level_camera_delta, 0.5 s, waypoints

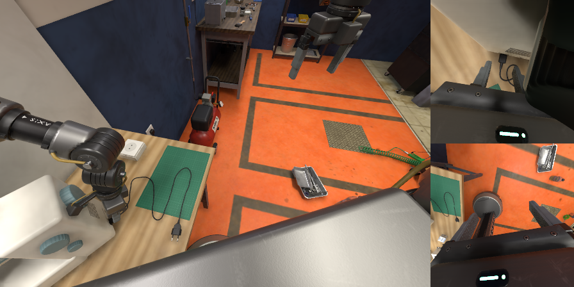R 264 212 409, 0 100 0, 97 0 26, 110. L -342 556 135, -28 93 -24, -65 0 76, 46. Camera 621, 0 79 61, 100 0 0

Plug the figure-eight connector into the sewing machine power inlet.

R501500500 L527443523500500500500
